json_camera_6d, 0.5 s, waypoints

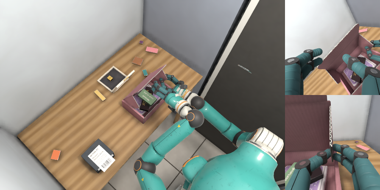R 112 -90 1295, -75 -56 34, 66 -65 37, 0, tips 0 -8 145, 12 7 146, -12 7 146. L 78 -38 1049, -52 -55 65, 72 13 69, 43, tips 0 31 146, 12 -30 146, -12 -30 147. Base. Camera 2023, 3 -47 -88
{"right": {"position": [0.112, -0.090, 1.295], "rotation": [-0.019, -0.503, -0.864, 0.661, -0.655, 0.366], "gripper": 0.000, "thumb": [0.000, -0.008, 0.145], "index": [0.012, 0.007, 0.146], "middle": [-0.012, 0.007, 0.146]}, "left": {"position": [0.078, -0.038, 1.049], "rotation": [0.461, -0.825, -0.327, 0.716, 0.128, 0.686], "gripper": 0.043, "thumb": [0.000, 0.031, 0.146], "index": [0.012, -0.030, 0.146], "middle": [-0.012, -0.030, 0.147]}, "base": [0.000, 0.000, 0.000]}

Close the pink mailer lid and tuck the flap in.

{"right": {"position": [0.112, -0.090, 1.295], "rotation": [-0.018, -0.502, -0.864, 0.661, -0.655, 0.367], "gripper": 0.000, "thumb": [0.000, 0.005, 0.137], "index": [0.012, -0.005, 0.140], "middle": [-0.012, -0.002, 0.143]}, "left": {"position": [0.072, -0.100, 1.047], "rotation": [0.719, -0.681, -0.137, 0.570, 0.464, 0.678], "gripper": 0.043, "thumb": [0.000, 0.031, 0.146], "index": [0.012, -0.030, 0.146], "middle": [-0.012, -0.030, 0.147]}, "base": [0.000, 0.000, 0.000]}
